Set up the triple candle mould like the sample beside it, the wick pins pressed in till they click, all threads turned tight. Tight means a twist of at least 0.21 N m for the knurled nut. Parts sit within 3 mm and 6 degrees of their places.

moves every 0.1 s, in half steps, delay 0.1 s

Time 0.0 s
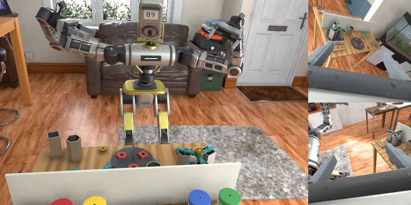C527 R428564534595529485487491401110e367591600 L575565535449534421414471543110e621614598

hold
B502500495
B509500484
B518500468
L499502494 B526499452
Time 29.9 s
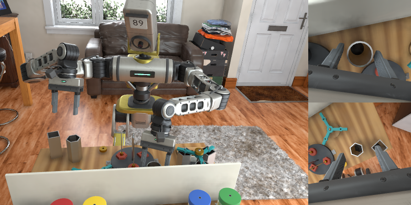C527 R423617446497594466400500510066e373600500 L506649412490593465404500527068e567606476

L500500500500500500460
L500500500500500500490
L500496500500500500490
L500480500500500500490
L498460500
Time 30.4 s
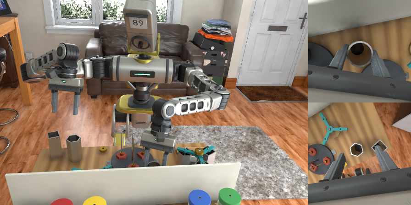C527 R423617446497594466400500510066e373600500 L506648412490593465404500527050e567606476

L494434508500502500500
L487414513500504500500
L479402523500508500500
L471402533500512500500
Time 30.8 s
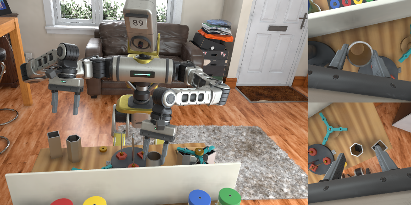C527 R423617446497594466400500510066e373600500 L504634414489593465404500529050e565597476

L460406542500514500500
L454416549500514500500
L449440555500514500500
L447464557500512500500
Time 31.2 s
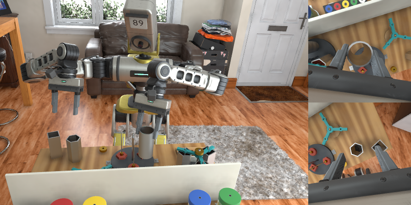C527 R423617446497594466400500510066e373600500 L494614425485593467408500540050e560588477

L457482546500510500500
L470492531500506500500
L485500516
hold
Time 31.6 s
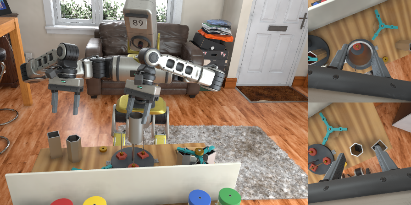C527 R423617446497594466400500510066e373600500 L487611432484593467410500544050e558587477

L500500500
hold
L500502500
L500516500
L500536500
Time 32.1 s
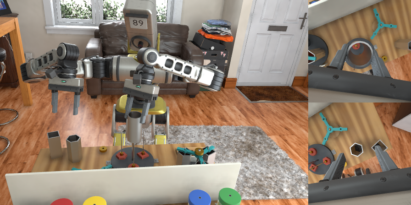C527 R423617446497594466400500510066e373600500 L487612432484593467410500544050e558587476

L500560500
L500576500
L500588500
L500590500
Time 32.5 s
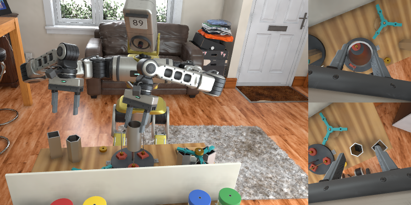C527 R423617446497594466400500510066e373600500 L487628432484593467410500544050e561595475

L500580500
L500564500
L500544500
L500532500
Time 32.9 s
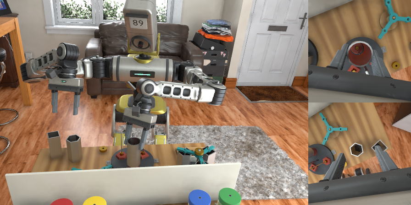C527 R423617446497594466400500510066e373600500 L487642432484593467410500544050e562603475

L502524500
L500520500
L500510500
hold
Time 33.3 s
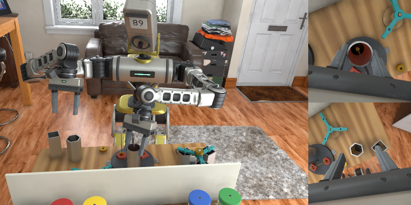C527 R423617446497594466400500510066e373600500 L487646432484593467410500544050e563605475

hold
L500506502500500500510
hold
L500504500
hold
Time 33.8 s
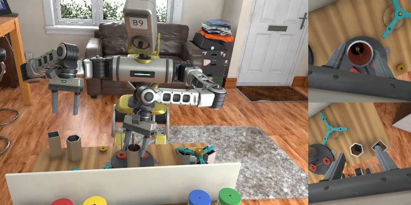C527 R423617446497594466400500510066e373600500 L487647432484593467410500544060e563605475

R504496507 L500490500
R509490521e496480509 L500474500
R519488531e498472509 L504450499
R532494532502502500500e506472499 L511428502500498500500
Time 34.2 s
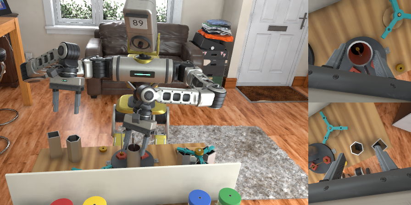C527 R425616449497594466400500510066e372597502 L487643432484593467410500544060e563602475

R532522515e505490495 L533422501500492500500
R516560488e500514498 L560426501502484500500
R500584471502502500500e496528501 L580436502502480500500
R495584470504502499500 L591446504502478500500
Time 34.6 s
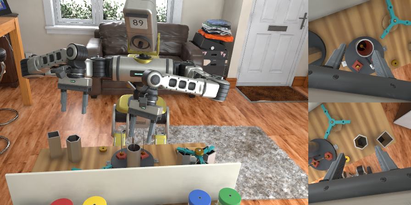C527 R429623450496594467401500511066e373599501 L496627432486593467407500537060e569595478

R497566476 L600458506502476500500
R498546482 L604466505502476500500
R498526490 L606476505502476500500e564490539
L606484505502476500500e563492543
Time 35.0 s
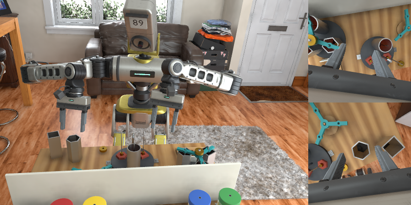C527 R429636445496595469401500512066e372603501 L517619433492594466402499520060e583592485

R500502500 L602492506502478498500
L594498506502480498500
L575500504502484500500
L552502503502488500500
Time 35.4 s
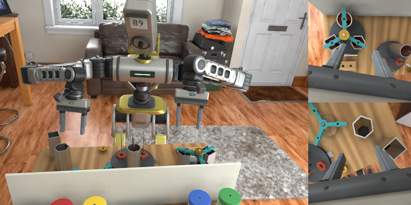C527 R429637445496595469401500512066e372603501 L538617435498594466400500504060e594593494

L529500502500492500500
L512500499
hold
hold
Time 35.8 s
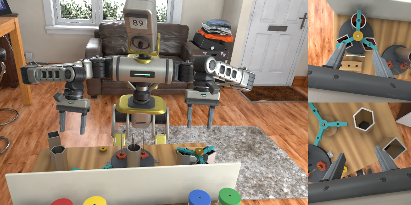C527 R429637445496595468401500512066e372603501 L544617435499594466400499500060e596593495

hold
hold
R495500487
R488500472500502500500
R480500457500504500500
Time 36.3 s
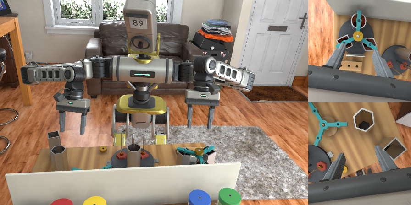C527 R428637443496595468401500512066e373603500 L544617435500594466400499500060e596593495

R476500446498504500500
R475500442498504500500
R475500444
R482500457498502500500
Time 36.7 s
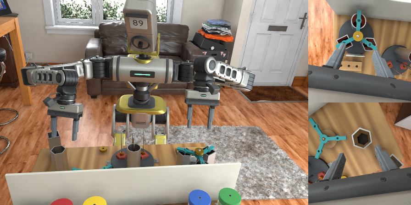C527 R423637432495595468401500515066e375603497 L544617435500594466400499500060e596593495

R488500472498502500500
R493500487
hold
R500500500
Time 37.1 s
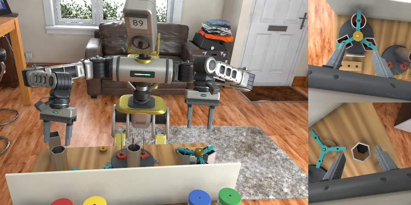C527 R420637427495594468401500516066e376604496 L544617435500594466400499500060e596593495

hold
R500502500
R500514500
R500528502
R500544502
